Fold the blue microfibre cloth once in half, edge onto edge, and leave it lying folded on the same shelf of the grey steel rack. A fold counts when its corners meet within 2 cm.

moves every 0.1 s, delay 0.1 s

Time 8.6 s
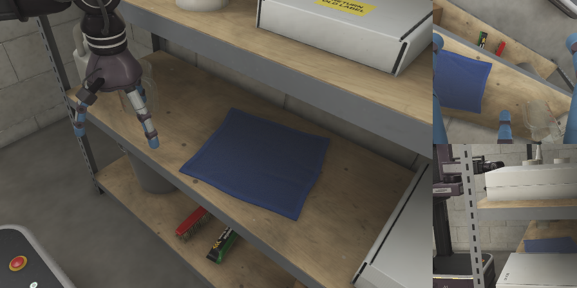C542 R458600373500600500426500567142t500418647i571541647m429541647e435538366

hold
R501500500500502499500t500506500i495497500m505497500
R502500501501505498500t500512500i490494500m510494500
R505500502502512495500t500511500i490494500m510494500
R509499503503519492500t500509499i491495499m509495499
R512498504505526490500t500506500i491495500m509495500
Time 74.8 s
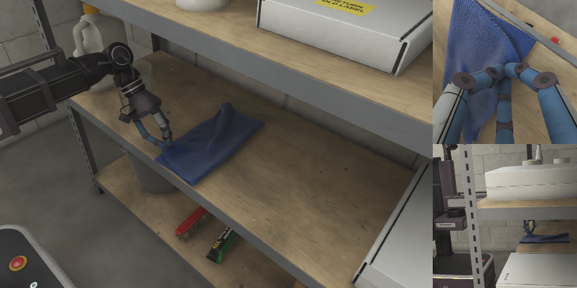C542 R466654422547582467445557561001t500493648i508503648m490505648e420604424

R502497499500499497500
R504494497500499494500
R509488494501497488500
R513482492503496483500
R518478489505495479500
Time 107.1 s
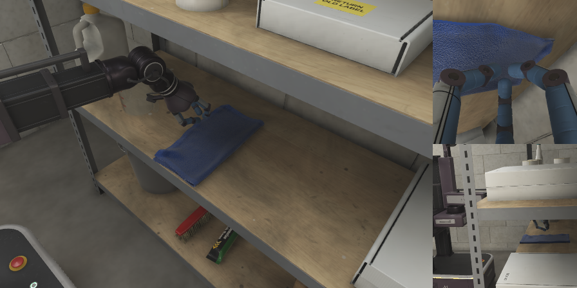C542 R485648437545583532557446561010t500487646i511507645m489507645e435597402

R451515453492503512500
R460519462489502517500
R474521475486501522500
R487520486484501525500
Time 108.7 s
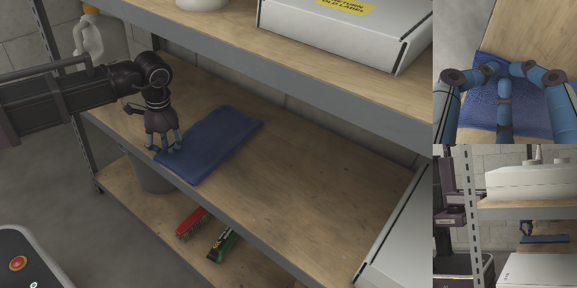C542 R467658419500599512573491568013t500485646i513507647m487507647e445597400

R500489491525500501500t500491500i507504500m493504500
R499485489527500502500t500486500i512507500m488507500
R496481480527500503500t500483500i515509500m485509500
R493479471525499505500t500485500i514509500m486508500
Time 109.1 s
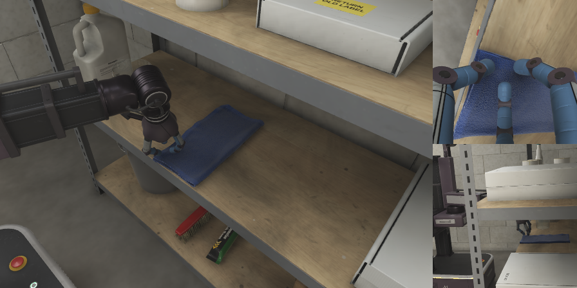C542 R466653415498591541573474563043t500470646i525514647m475514647e444597383

R489479459521499507500i510506500m490506500
R485480449518498508500
R482483441514499506500
R481486437512499504500
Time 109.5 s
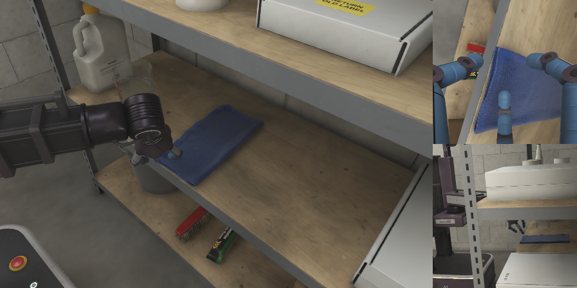C542 R462647401491582557575468558058t500463646i532519647m468519647e443597361

R481490440509500502500
R484493446506500500500
R487496458
R491498471501501499500
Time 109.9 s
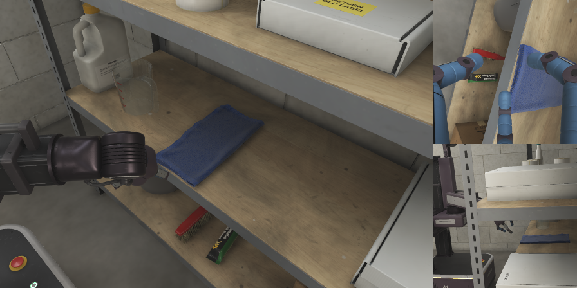C542 R456644383490576564575463555059t500463646i533519647m467519647e437597342

R495499484
R498500493500500499500
R500500498
hold
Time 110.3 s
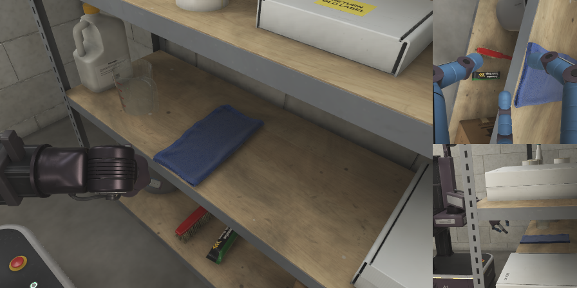C542 R455644379491576564575462555059t500463646i533519647m467519647e435597339

hold
hold
hold
hold
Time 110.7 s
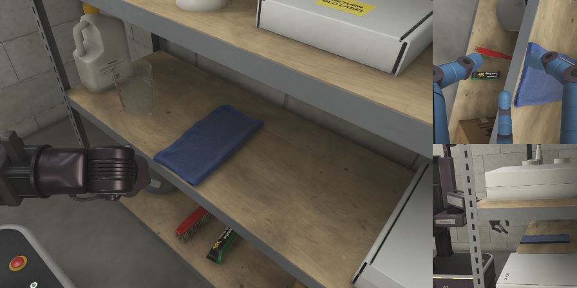C542 R455644379491576564575462555059t500463646i533519647m467519647e436597339

hold
hold
hold
hold
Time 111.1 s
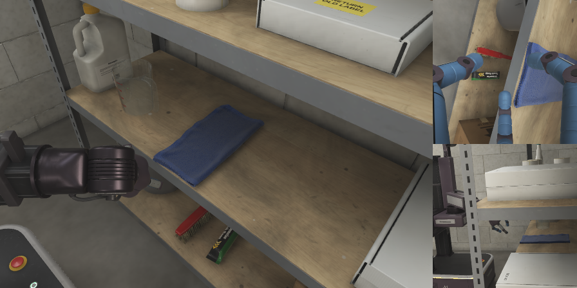C542 R455644379491576564575462555059t500463646i533519647m467519647e436597339

done
